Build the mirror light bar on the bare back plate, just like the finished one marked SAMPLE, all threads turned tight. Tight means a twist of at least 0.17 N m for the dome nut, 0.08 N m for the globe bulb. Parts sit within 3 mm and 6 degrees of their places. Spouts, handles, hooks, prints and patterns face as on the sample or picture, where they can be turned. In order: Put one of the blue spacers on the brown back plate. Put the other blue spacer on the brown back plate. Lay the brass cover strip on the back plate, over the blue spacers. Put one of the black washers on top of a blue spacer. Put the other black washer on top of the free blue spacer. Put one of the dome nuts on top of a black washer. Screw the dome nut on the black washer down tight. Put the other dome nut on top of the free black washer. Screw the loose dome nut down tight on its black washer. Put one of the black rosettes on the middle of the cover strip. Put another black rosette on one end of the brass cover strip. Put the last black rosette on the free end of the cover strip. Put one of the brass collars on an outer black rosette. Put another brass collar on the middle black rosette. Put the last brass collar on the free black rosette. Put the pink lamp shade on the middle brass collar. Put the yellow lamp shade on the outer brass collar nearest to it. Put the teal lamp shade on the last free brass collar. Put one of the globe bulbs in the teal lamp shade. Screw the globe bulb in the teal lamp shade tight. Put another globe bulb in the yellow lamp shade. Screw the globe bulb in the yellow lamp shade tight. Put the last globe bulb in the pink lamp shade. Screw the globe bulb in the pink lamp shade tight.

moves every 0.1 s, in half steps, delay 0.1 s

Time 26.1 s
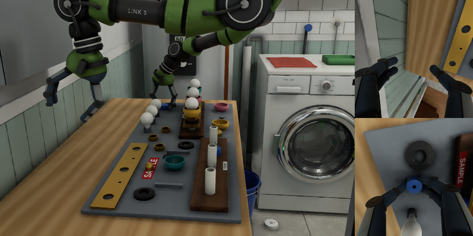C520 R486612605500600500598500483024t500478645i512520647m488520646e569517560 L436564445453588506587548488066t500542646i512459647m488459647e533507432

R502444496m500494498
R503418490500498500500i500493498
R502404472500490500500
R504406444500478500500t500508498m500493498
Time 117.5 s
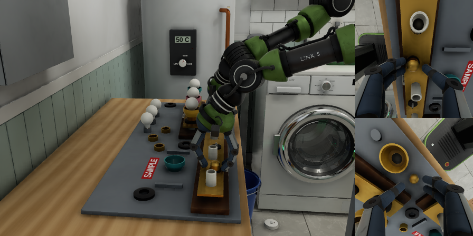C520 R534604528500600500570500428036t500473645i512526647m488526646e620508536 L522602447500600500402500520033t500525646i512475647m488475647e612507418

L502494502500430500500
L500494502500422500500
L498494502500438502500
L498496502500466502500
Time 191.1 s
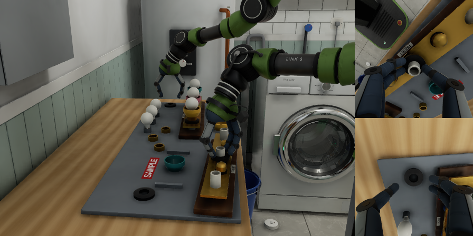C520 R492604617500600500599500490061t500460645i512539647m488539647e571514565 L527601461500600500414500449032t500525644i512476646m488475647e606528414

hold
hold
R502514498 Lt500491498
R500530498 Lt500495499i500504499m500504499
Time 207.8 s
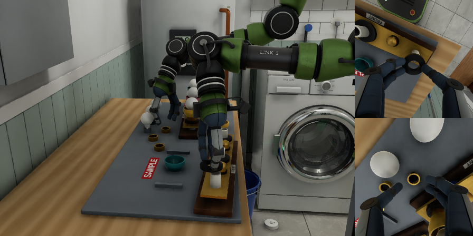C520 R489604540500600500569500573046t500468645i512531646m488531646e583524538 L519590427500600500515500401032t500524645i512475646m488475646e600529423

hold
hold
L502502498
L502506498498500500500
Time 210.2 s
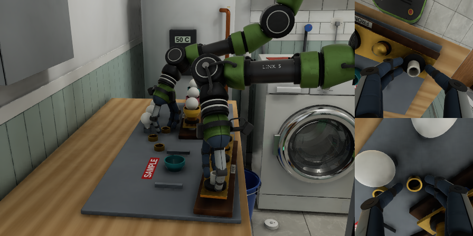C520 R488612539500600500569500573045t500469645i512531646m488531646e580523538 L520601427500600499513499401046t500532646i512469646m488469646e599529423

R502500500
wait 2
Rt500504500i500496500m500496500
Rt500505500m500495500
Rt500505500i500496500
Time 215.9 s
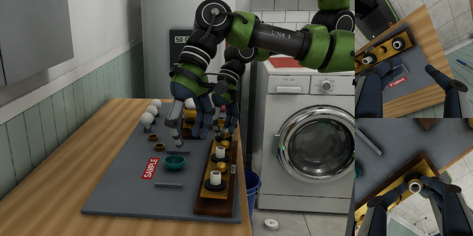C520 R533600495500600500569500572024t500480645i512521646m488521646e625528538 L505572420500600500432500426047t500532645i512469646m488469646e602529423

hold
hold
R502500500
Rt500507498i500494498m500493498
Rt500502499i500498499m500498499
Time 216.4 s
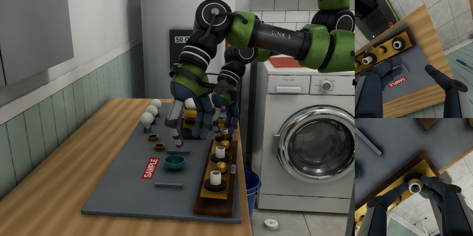C520 R533600495500600500569500572024t500480645i512521646m488521646e625528538 L505572420500600500432500426047t500532645i512469646m488469646e602528423

R502500500502498500500t500499500i500501500m500501500
Rt500498500i500502500m500502500
R502496500t500497500i500503500m500503500
R502482500t500496500i500505500m500504500
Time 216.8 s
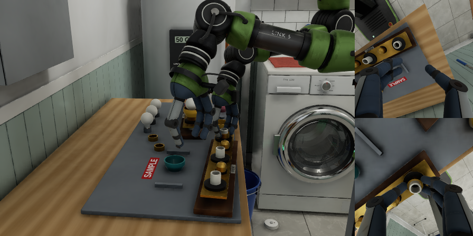C520 R533600495500600501569499573028t500478645i512523646m488523646e624528538 L505572420500600500432500426047t500532645i512469646m488469646e602528423

R500464502t500491500i500508500m500508500
R485450509i500506500m500506500
R467450518
R436472532
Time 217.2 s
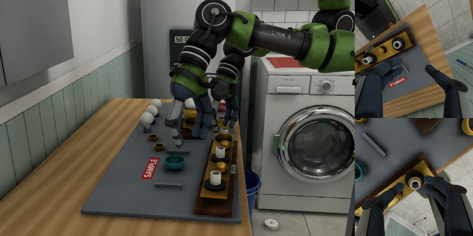C520 R532594496500600501569500573043t500470645i512530646m488530646e625527538 L505572420500600500432500426047t500532645i512469646m488469646e602528423

R411500544500498500500
R394520551500496500500
R388526555
R390528555500496500500
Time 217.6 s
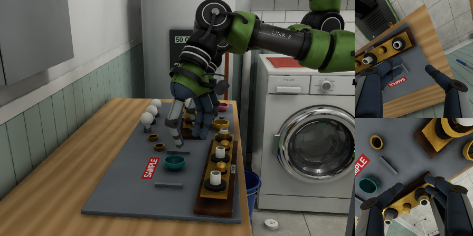C520 R515594504500600500568500574045t500468645i512530646m488530646e614529534 L505572420500600500432500426047t500532645i512469646m488469646e602529423

R392526555500496502500
R392526553500496502500
R394524553500496502500
R402522550
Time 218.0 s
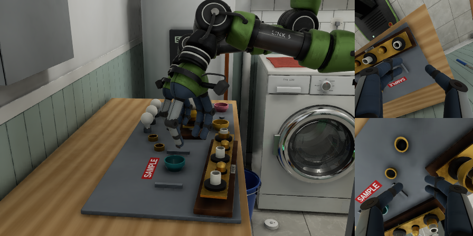C520 R495599513500600500566500575045t500468645i512530646m488531646e594527532 L505572420500600500432500426047t500532645i512469646m488469646e602528423

R415520542
R436518532500498500500
R456516521
R479510511
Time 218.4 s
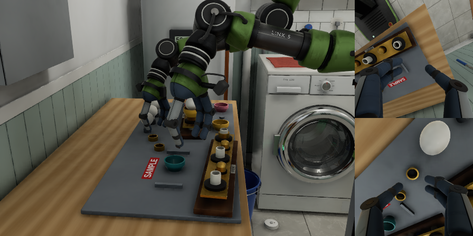C520 R480603521501600500565500576045t500468645i512530646m488531646e576522533 L505572420500600500432500426047t500532645i512469646m488469646e602528423

hold
hold
hold
R502498500
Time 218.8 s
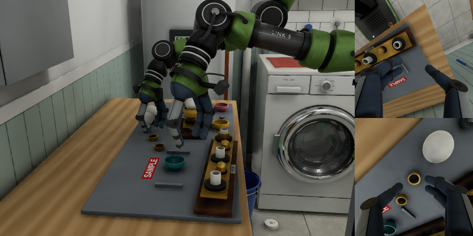C520 R478604521500600500564500576045t500468645i512530646m488531646e572520534 L505572420500600500432500426047t500532645i512469646m488469646e602528423

R502500500
R502508502
R502520502
R502528500500500502500
R502534500
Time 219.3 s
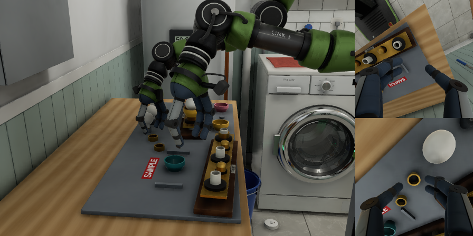C520 R478606522500600500564500577045t500468645i512530646m488531646e571520534 L505572420500600500432500426047t500532645i512469646m488469646e602528423

R502530500
R502524500
R502512500
hold
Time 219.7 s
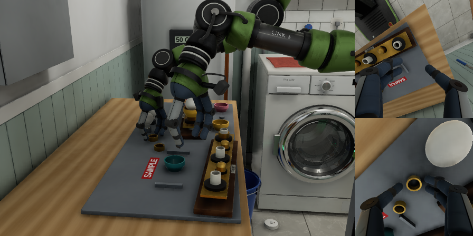C520 R478612522500600500564500577045t500468645i512530646m488531646e568519534 L505572420500600500432500426047t500532645i512469646m488469646e602528423

R502500500
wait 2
Rt500504500i500496500m500496500
Rm500495500
Rt500505500i500496500
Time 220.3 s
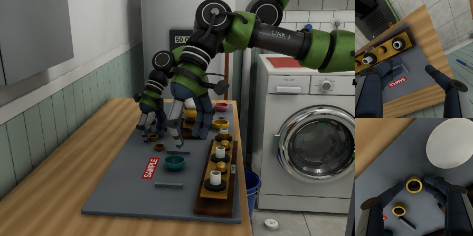C520 R478613522499600500564500577042t500470645i512529646m488529646e568518534 L505572420500600500432500426047t500532645i512469646m488469646e602528423

Rt500505500i500496500m500495500
Rt500504500i500496500m500495500
Rt500504500i500496500
Rt500504500i500496500m500495500
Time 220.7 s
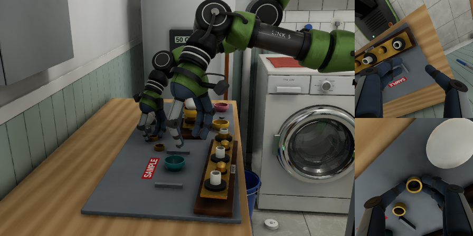C520 R478612522500600500564500577031t500475645i512524646m488523646e568518534 L505572420500600500432500426047t500532645i512469646m488469646e602528423

Rt500504500i500496500m500495500
Rt500499500i500496500
Rt500499500i500496500m500501500
Rt500501499i500501500m500499499
Rt500507499i500499500m500496499
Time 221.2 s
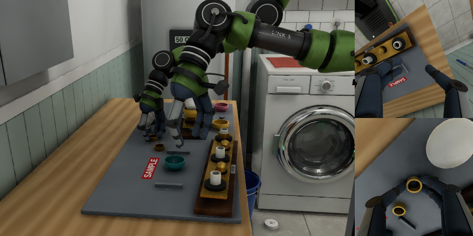C520 R478612522500600500564500577027t500476646i512520646m488521647e568518534 L505572420500600500432500426047t500532645i512469646m488469646e602528423

Rt500510497i500497499m500493498
Ri500495499
R504496498t500507498m500493498
R511490489i500494498
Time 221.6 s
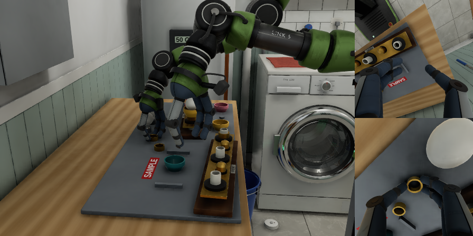C520 R478612522500600500564500577025t500479645i512521646m488521647e568518534 L505572420500600500432500426047t500532645i512469646m488469646e602528423

R522480475500498500500
R537470454
R552464437500496500500
R565460422
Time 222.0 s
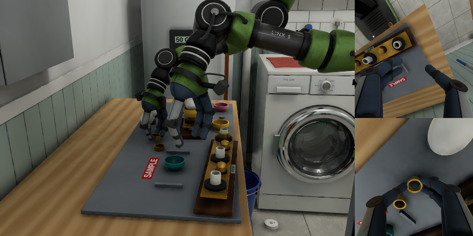C520 R481610518500600500564500577025t500479645i512520646m488521647e573521532 L505572420500600500432500426047t500532645i512469646m488469646e602528423

R572458413500496500500
R576456407500496500500t500508497i500494498m500491497
R576456407500494500500t500509497i500493498
R578456407t500510497m500490497
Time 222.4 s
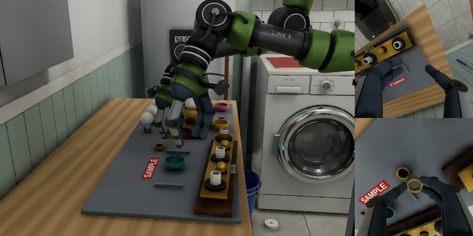C520 R494602502499600500562500579024t500479645i512520646m488521646e588526529 L505572420500600500432500426047t500532645i512469646m488469646e602528423

R578458407500496500500
R579458405500496500500
R576458407498494500500
R576458407498494498500
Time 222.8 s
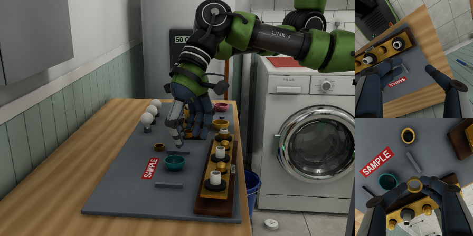C520 R508595485499600501560500580024t500479645i512520646m488520646e599528529 L505572420500600500432500426047t500532645i512469646m488469646e602528423

R576462407
R572476415500496498500
R563494426500496500500t500508498i500494498m500492498
R544512449t500509498i500493498m500491498
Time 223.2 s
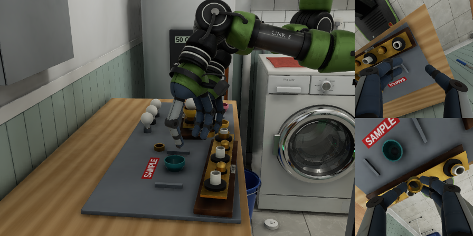C520 R521588468500600501557500582024t500479645i512520646m488520646e604528529 L505572420500600500432500426047t500532645i512469646m488469646e602528423

R526524472t500506498i500495498m500493498
R511520489
R504510496 L502498502
R502502500498500500500
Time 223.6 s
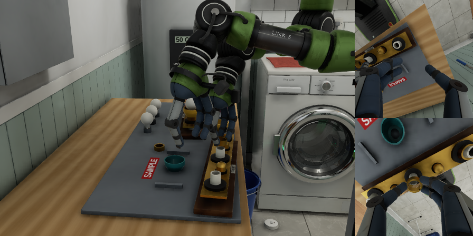C520 R527591461500600501556499583025t500478645i512520646m488520647e605528529 L505572419500600500432500426047t500532645i512469646m488469646e602528423

hold
hold
R500502500
R500506500
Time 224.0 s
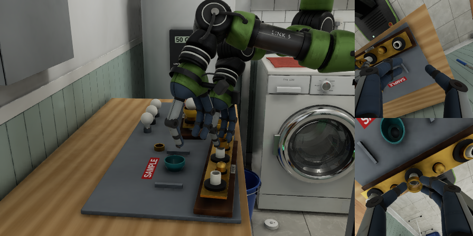C520 R527592461500600500556500583025t500478645i512520646m488520647e605528529 L505572420500600500432500426047t500532645i512469646m488469646e602528423

R498512500
R500516500
R500520500
R502524500
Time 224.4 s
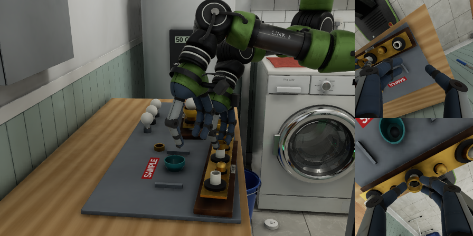C520 R527594461500600500556500583025t500478645i512520646m488520647e604528528 L505572420500600500432500426047t500532645i512469646m488469646e602528423

R502526500
R502528502
R502520502
hold
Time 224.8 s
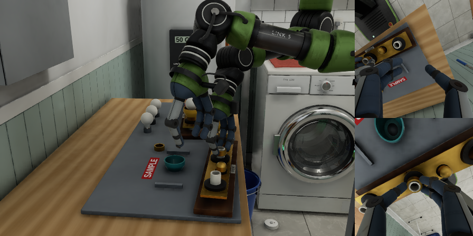C520 R527599461500600500556500583025t500478645i512520646m488520646e604528528 L505572420500600500432500426047t500532645i512469646m488469646e602528423

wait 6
Rt500503499i500498499m500497499 Lt500498500i500501500m500501500
Rt500499500i500499500m500499500 Lt500494499i500504500m500504500
R502500502500498500500t500499500i500502500m500502500 Lt500498500i500501500m500501500
R502498502t500498500i500503500m500503500 L502500502t500501500
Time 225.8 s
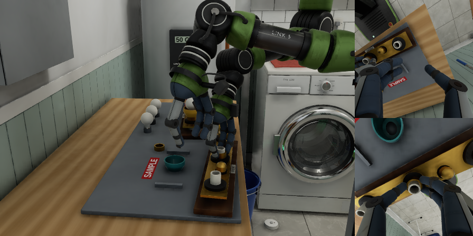C520 R527600461500600500556500583026t500477645i512520646m488520646e604528528 L505572420500600500432500426044t500530645i512470646m488470646e602528423

R502484500500500500500t500497500i500504500m500504500 L499504516500502500500
R504464502t500492500i500508500m500509500 L494510532
R505446516t500484500i500516500m500516500 L488518555500506500500
R507440539t500482500i500519501m500519500 L483526573500508500500
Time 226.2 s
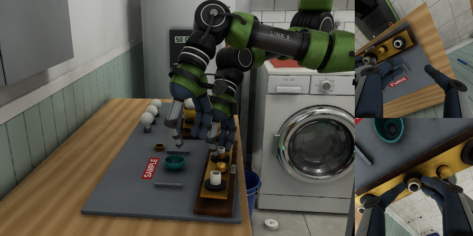C520 R527597461500600500556500583034t500474645i512524646m488525647e604528528 L505573422500600500432500427044t500531645i512470646m488470646e601529423

R511458571 L480532593500510500500
R515482601t500493500 L477536605500512500500
R518498619 L476540613500512500500
R520504626 L474540613502512502500
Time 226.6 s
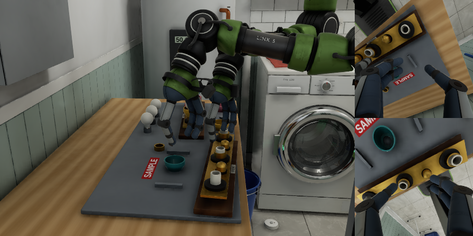C520 R528590472500600500556500583069t500456645i512542647m488542647e611529533 L501579437501600499428500431044t500531645i512470646m488470646e595529424

R520504626 L474540613502512502500
R520504624 L474540611502512500500
R518504623 L474540611502512500500
R518506623 L473540610502512500500
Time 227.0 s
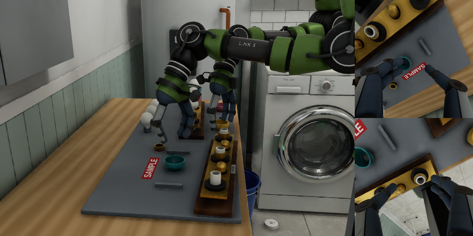C520 R531590495500600499556501583070t500456645i512543647m488543647e623528537 L496587458500600499423500437044t500531645i512470646m488470646e586528429

R518506623 L473538610502512500500
R520504624 L474538611500512500500
R520504624 L474538611500512500500
R518504623 L475538607502512502500
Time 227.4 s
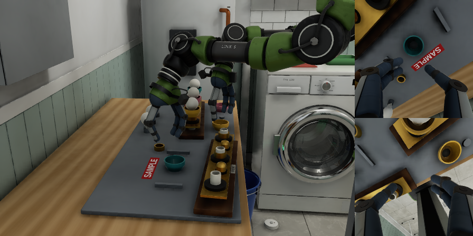C520 R534591518500600499556501583070t500456645i512543647m488543647e630527533 L491594478501600499418500443044t500531645i512470646m488470646e574525439

R518504623 L477536597502512502500
R518504623 L480532583502510500500
R518504623 L486526563
R518504623 L491520542502504500500
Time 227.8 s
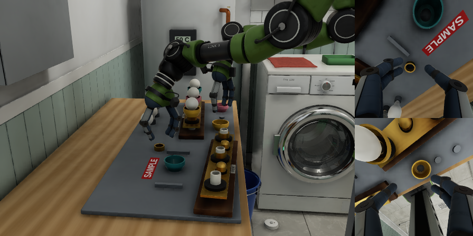C520 R537592541499600499556501583070t500456645i512543647m488543647e628527527 L486601496500600499414500449044t500531645i512470646m488470646e563518452

R518504625 L497512522
R520504626
R518504625502502498500
R518504623
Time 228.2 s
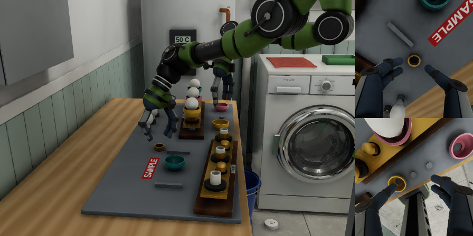C520 R540593563499600499556501583070t500456645i512543647m488543647e619528526 L485604502500600500413500450044t500531645i512470646m488470646e559514457

R518504623
R518504621 L502498498
R515516605
R513528581
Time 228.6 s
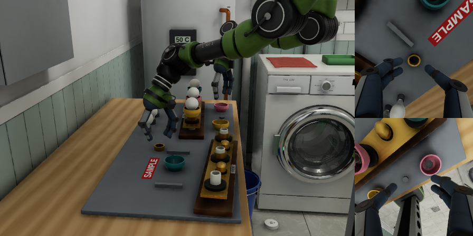C520 R543594586499600499557501582070t500456645i512543647m488543647e609529535 L485604502500600500413500450044t500531645i512470646m488470646e559514457

R509536547
R505534520
R502522504
hold
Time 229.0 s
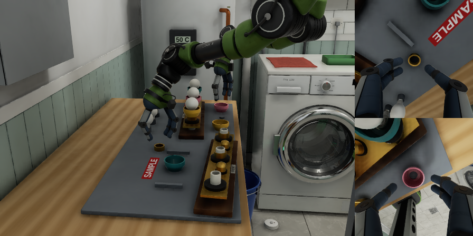C520 R545600597500600499556501583070t500456645i512543647m488543647e604528542 L485604502500600500413500450044t500531645i512470646m488470646e559514457

hold
hold
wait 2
R500498496 L500498498
R500498494 L500498496
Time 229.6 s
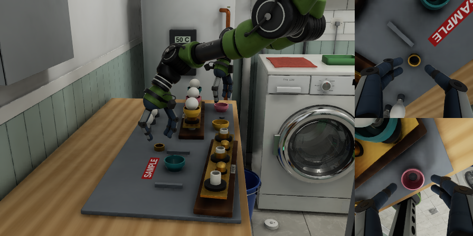C520 R545602597500600500557500582070t500456645i512543647m488543647e604528543 L485604502500600500413500450044t500531645i512470646m488470646e559514457

hold
hold
hold
L502508498
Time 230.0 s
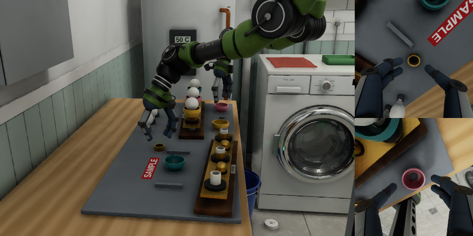C520 R545602597500600500557500582070t500456645i512543647m488543647e604528542 L485604502500600500413500450044t500531645i512470646m488470646e559514457

L502520496
L500532496
L500536496
L502534498
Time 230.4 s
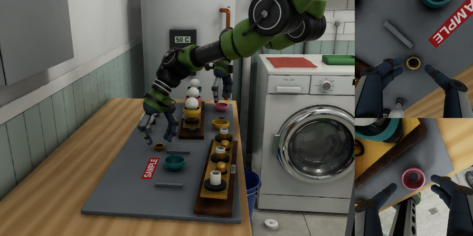C520 R545602597500600500557500582070t500456645i512543647m488543647e604528542 L485608502500600500413500450044t500531645i512470646m488470646e557513458

L502524498
L502514498
hold
hold
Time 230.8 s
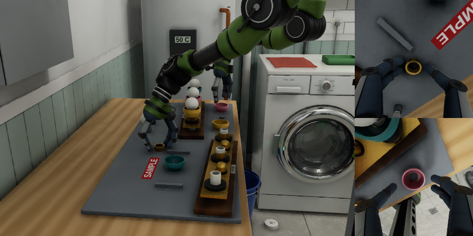C520 R545602597500600500557500582070t500456645i512543647m488543647e604528542 L484613502500600500413500450044t500531645i512470646m488470646e554510462

hold
Lt500496500i500504500m500504500
hold
Lt500496500i500505500m500504500
Lt500496500i500504500m500504500
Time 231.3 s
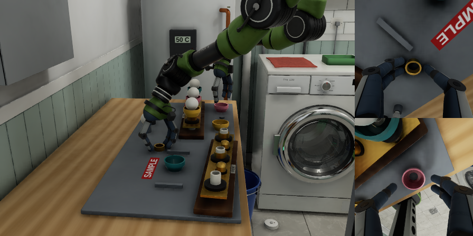C520 R545602597500600500557500582070t500456645i512543647m488543647e604528542 L484613502500600500413500450038t500528645i512473646m488473646e553509462

Lt500496500i500504500m500504500
Lt500496500i500504500m500504500
Lt500496500i500504500m500504500
Lt500496500i500504500m500504500
Lt500501500i500504500m500504500
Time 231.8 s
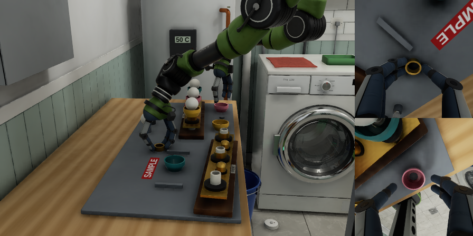C520 R545602597500600500557500582070t500456645i512543647m488543647e604528542 L484613502500600500413500450028t500523645i512478646m488478646e553509462

Lt500499500i500501500m500499500
Lt500496499i500503499m500502499
Lt500490497i500505498m500505498
L502496498t500489497i500507498m500508498
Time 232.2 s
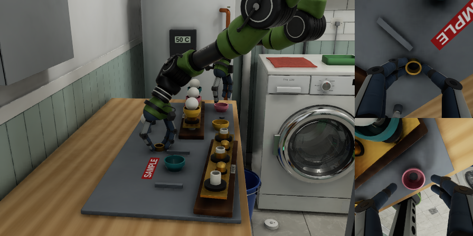C520 R545602597500600500557500582070t500456645i512543647m488543647e604528542 L484613502500600500413500450027t500523645i512479646m488479646e553509462

L502480498t500490497i500507498
L502460498i500508498m500508498
L502430496
L507410490
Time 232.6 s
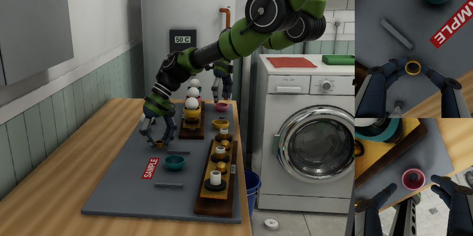C520 R545602597500600500557500582070t500456645i512543647m488543647e604528542 L484609502500600500413500450025t500521645i512479646m488479646e556512460

L519414463500496500500
L535436430500492500500
L549462399498488500500
L556480384500488500500
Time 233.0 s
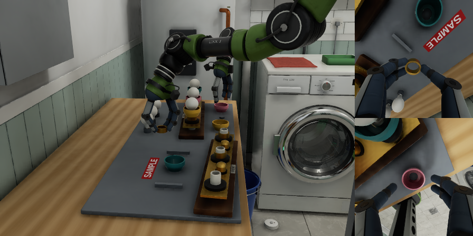C520 R545602597500600500557500582070t500456645i512543647m488543647e604528542 L488595494500600500415500448024t500521645i512480646m488479646e566520450

L558490378500486500500
L558494378500486500500
L558494380498486500500
L558494378498486500500
